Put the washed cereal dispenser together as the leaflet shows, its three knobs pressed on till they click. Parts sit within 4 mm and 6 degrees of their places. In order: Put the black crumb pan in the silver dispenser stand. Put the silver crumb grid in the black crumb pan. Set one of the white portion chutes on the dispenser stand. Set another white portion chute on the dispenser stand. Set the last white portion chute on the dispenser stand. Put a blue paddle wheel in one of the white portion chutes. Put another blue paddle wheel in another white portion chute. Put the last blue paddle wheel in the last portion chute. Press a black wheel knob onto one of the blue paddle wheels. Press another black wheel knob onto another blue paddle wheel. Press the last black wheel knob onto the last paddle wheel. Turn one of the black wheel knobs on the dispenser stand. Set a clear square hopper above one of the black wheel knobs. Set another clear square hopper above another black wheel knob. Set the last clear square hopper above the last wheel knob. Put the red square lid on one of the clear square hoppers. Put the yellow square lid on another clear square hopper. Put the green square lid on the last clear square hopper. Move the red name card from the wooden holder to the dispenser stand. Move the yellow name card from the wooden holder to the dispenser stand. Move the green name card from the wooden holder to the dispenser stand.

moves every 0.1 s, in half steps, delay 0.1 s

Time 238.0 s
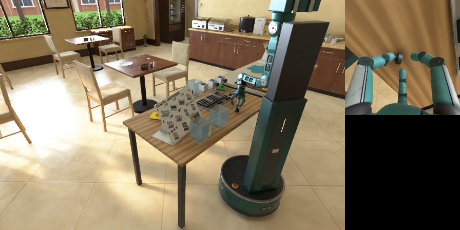C530 R629699630493600506533496594043t500470652i526515653m474515652e661626582

R504504495475558497500
R505502497474556495500
R505502497474556492500
R505504497475556489500
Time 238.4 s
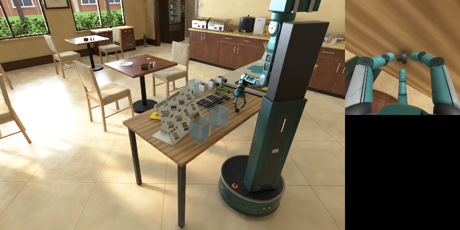C530 R630700628495599488570512570043t500470652i526515653m474515652e660626585

R503504498477552488500
R502502499482538490500
R502500499489524493500
R500500500496512498500
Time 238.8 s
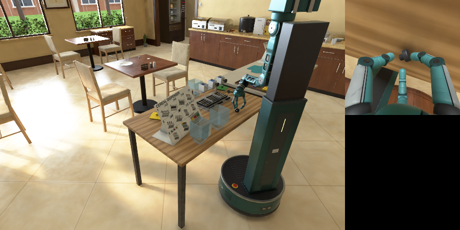C530 R631700628496597474591514540043t500470652i526515653m474515652e659626588

R500500500499504498500
hold
hold
R503508501500496500500t500502500i497498499m502499500
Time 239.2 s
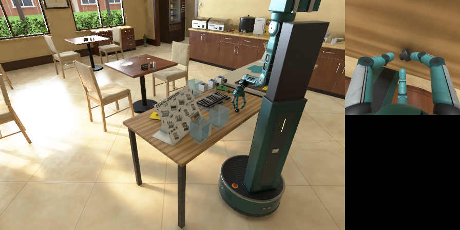C530 R631700628497596473592514536043t500470652i526515653m474515652e659626588

R504516500t500504500i495497499m504498500
R503522501503496501500t500504500i496497500
R501526502t500504500i496498500m504498500
R501524502500500500500t500504500i497498500m504498500
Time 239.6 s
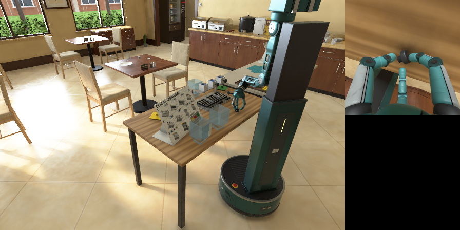C530 R632704628497596474591513539035t500474652i522513652m478513652e659626589

R500518500t500504500i496498500m504498500
R500510500t500504500i496498500m504498500
Rt500504500i496498500m504498500
Rt500504500i496498500m504498500
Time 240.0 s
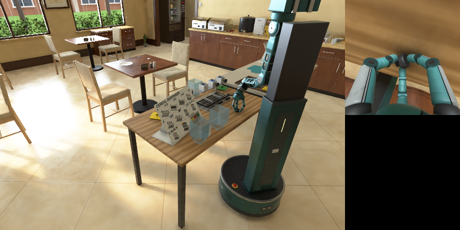C530 R632708628497596473591513539025t500479652i518510652m482510652e659626591

Rt500504500i496498500m504498500
Rt500499500i501500500m504498500
Rt500505498i493496497m506497497
Rt500514493i482489489m517490490
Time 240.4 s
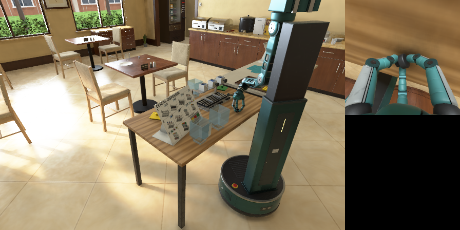C530 R632707628497596473591513539021t500480653i517510653m485509653e659626591

Rt500518491i477487486m520488487
R500498500
R500482500
R498466501500498500500
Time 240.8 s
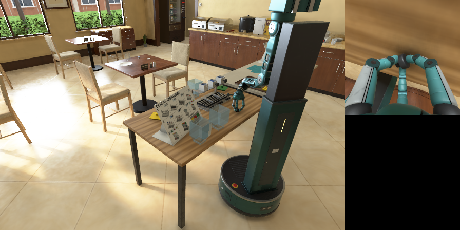C530 R632707628497596473591513539017t500483652i515509652m486508652e659626591

R495462503505488501500
R491464508510474505500
R486476515516456507500
R480490521520444509500
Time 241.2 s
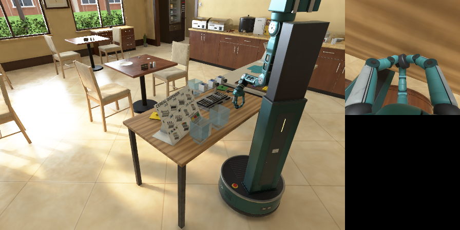C530 R630699629498598479584513552017t500483652i515509652m486508652e659626589

R476500522520438509500
R473506521519438508500t500518490i476486484m522488485
R470508520519438508500t500520489i474484481m524486483
R468510517518438506500t500522488i471483479m527485481
